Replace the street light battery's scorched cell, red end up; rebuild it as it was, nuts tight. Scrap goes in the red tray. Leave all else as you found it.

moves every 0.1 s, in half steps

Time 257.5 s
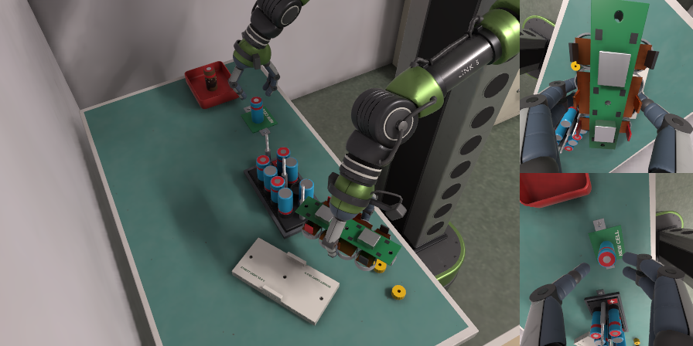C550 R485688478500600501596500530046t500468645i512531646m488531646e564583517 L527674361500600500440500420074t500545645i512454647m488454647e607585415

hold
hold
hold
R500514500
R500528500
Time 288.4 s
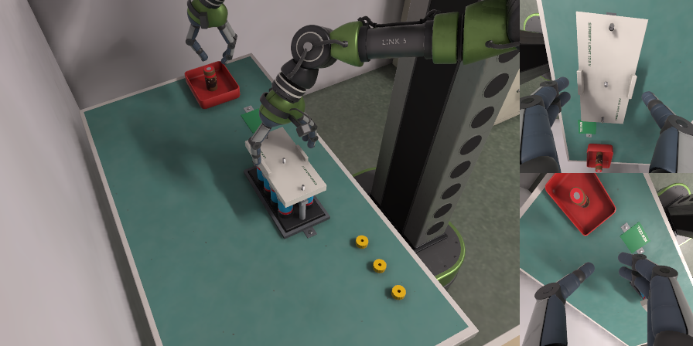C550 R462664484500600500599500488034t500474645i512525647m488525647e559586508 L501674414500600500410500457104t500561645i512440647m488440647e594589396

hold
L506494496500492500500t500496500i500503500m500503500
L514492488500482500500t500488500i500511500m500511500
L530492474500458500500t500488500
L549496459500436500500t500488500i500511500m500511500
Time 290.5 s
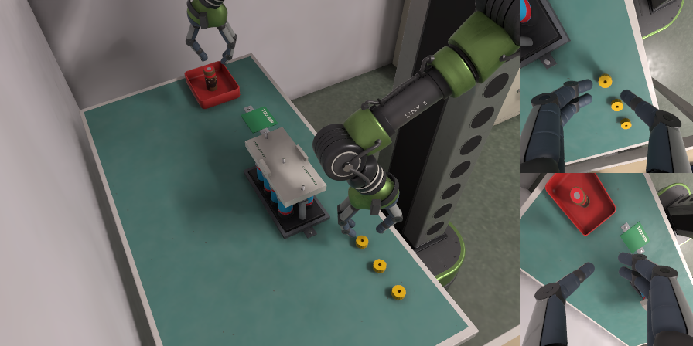C550 R462664484500600500599500488034t500474645i512525647m488525647e559586508 L541698378500600500600500496040t500529645i512472646m488472646e588590402

L502530502500490500500
L502518500
L502510502
hold
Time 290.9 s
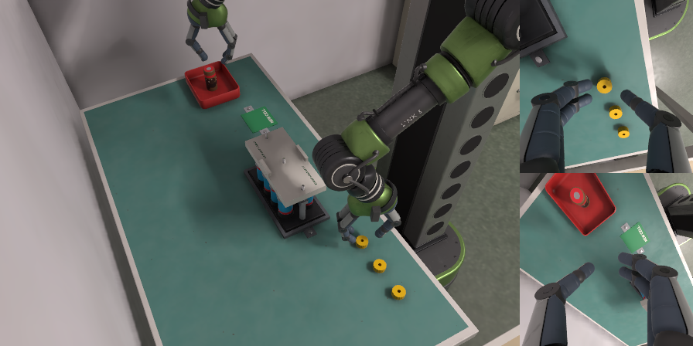C550 R462664484500600500599500488034t500474645i512525647m488525647e559586508 L541702379500600500600500500040t500529645i512472646m488472646e584590401

hold
hold
hold
L500514500
L500528500
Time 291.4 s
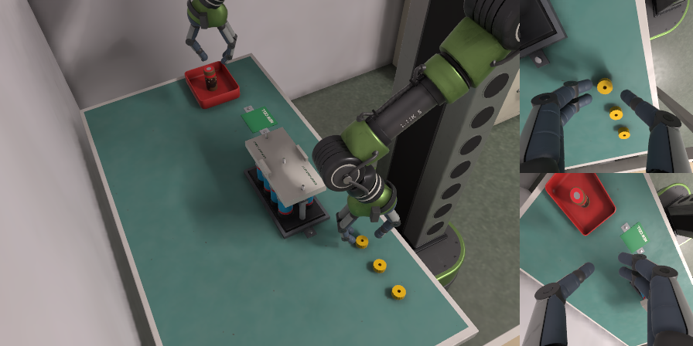C550 R462664484500600500599500488034t500474645i512525647m488525647e559586508 L541703379500600500600500500040t500529645i512472646m488472646e584590401

L500536498
L500534500
L500526500
L502518500
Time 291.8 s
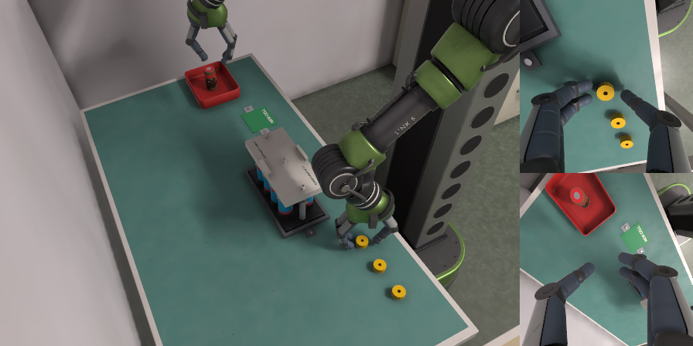C550 R462664484500600500599500488034t500474645i512525647m488525647e559586508 L541708378500600500600500500040t500529645i512472646m488472646e579590399

hold
hold
hold
hold
Lt500497500i500504500m500504500
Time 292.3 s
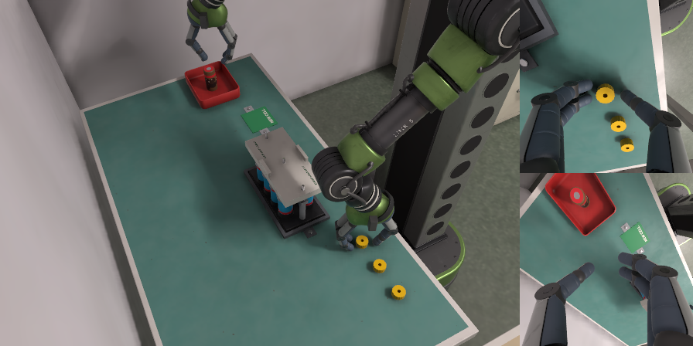C550 R462664484500600500599500488034t500474645i512525647m488525647e559586508 L541709378500600500600500500040t500529645i512472646m488472646e578590399

Lt500489500i500512500m500511500
L504500500t500489500m500511500
Li500507500m500507500
Lt500497499i500503499m500503499
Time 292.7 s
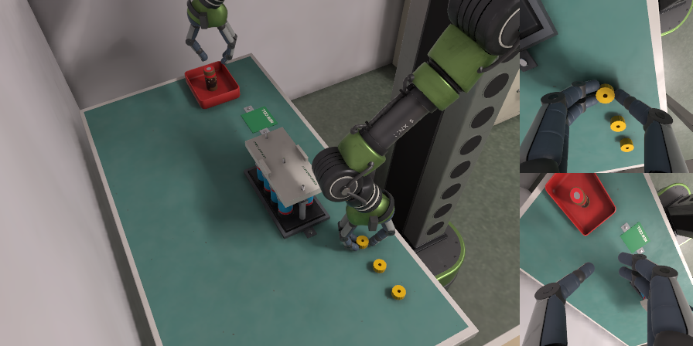C550 R462664484500600500599500488034t500474645i512525647m488525647e559586508 L541709378500600500600500500021t500520645i512482647m488482646e578590399

Lt500493497i500506498m500506498
Lt500489496i500510497m500509497
L500496500t500489496
L500482500i500509497
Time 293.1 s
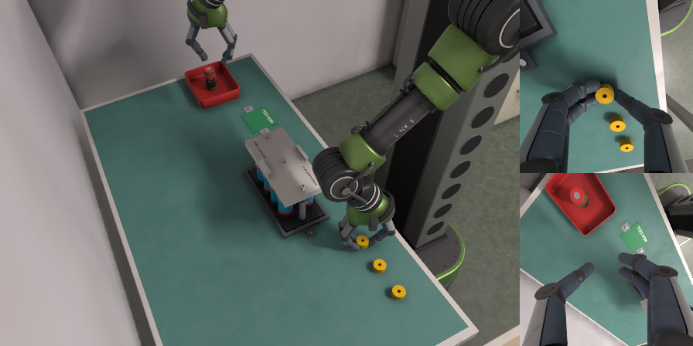C550 R462664484500600500599500488034t500474645i512525647m488525647e559586508 L541709378500600500600500500017t500518644i512483646m488484646e578590399

L500464500500494500500i500509497m500508498
L500436500500478500500
L500408500500458500500
L500380502500432500500
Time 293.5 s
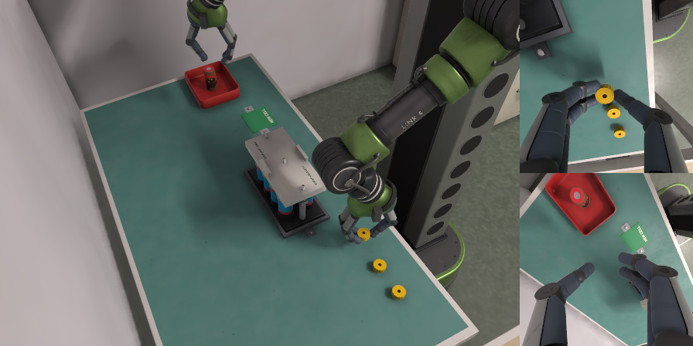C550 R462664484500600500599500488034t500474645i512525647m488525647e559586508 L541700378500600500599500513017t500518644i512483646m488484646e584590401

L498358506500410502500
L486356522500390504500
L469368540500378506500
L443402567500370502500
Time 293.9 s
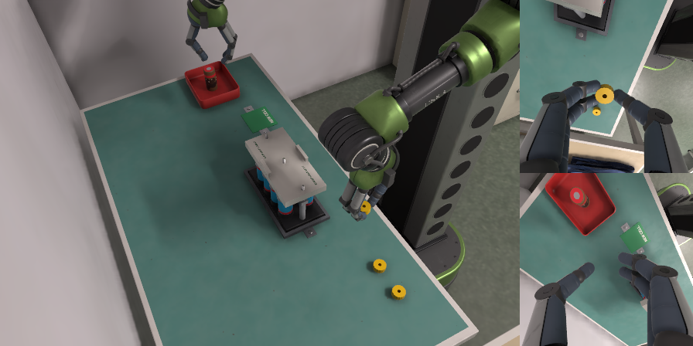C550 R462664484500600500599500488034t500474645i512525647m488525647e559586508 L538679381498600498577503564017t500518644i512483646m488484646e595589407

L421434591502366498500
L402464611506364496500
L392482622506364498500
L388494630506364500500
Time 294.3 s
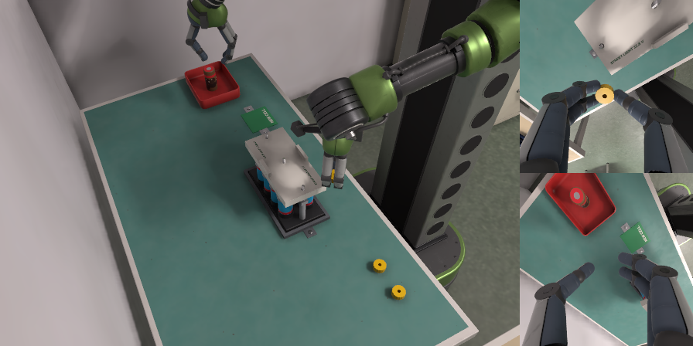C550 R462664484500600500599500488034t500474645i512525647m488525647e559586508 L523673397500600497516503599017t500518644i512483646m488484646e598588406

L388496634504364502500
L390498632504366502500
L392498630504368504500
L398500620504378504500
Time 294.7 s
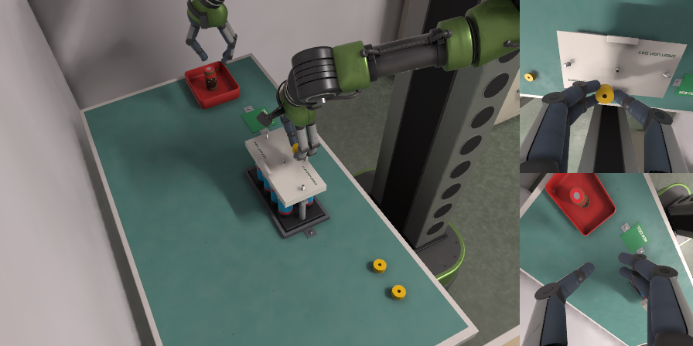C550 R462664484500600500599500488034t500474645i512525647m488525647e559586508 L509673414502600497456504590017t500518644i512483646m488484646e597589400

L404498613504388506500
L418500597504408508500
L433502581504426508500
L455508557504450506500
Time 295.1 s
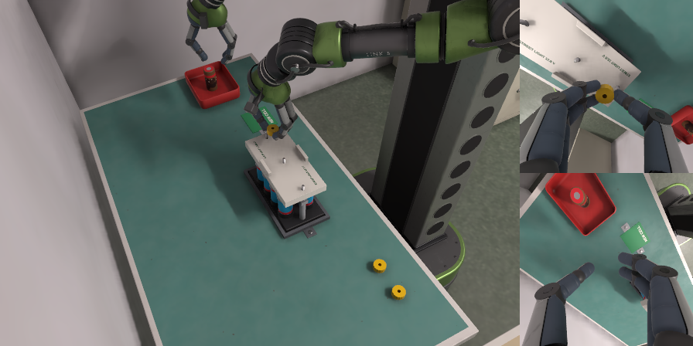C550 R462664484500600500599500488034t500474645i512525647m488525647e559586508 L494673430501600498414502551017t500518644i512483646m488484646e588590398

L473514536504470504500m500509497
L488516518
L496514506
L500508502
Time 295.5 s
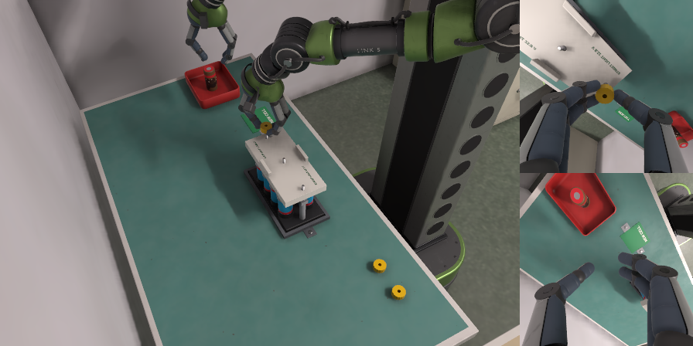C550 R462664484500600500599500488034t500474645i512525647m488525647e559586508 L492675433500600500410500543017t500518644i512483646m488484646e584590399

hold
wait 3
L500500502
hold
L500504500
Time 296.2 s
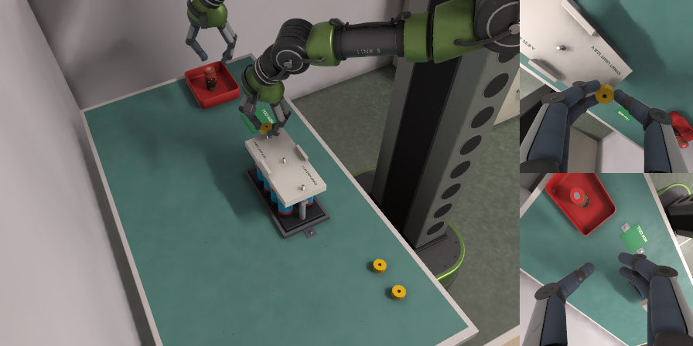C550 R462664484500600500599500488034t500474645i512525647m488525647e559586508 L492676433500600500410500543017t500518644i512483646m488484646e584590399

L500508500
L502510500
L502512500
L502512500
